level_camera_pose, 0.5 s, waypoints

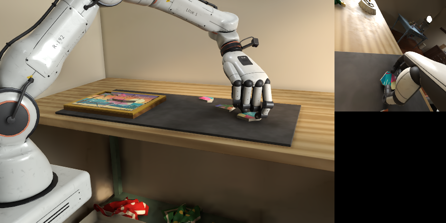R 240 295 890, 0 100 0, 36 0 -93, 28, tips 23 32 157, 23 100 158, 9 62 97, -14 58 87, -31 57 78. Camera 309, -1 29 96, 100 3 0
R560574472500600500536500407028t500500500i500500500m500500500r500500500l500500500

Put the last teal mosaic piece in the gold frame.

R560570472500600500537500407014t501507498i501494498m500501494r500502495l500502496
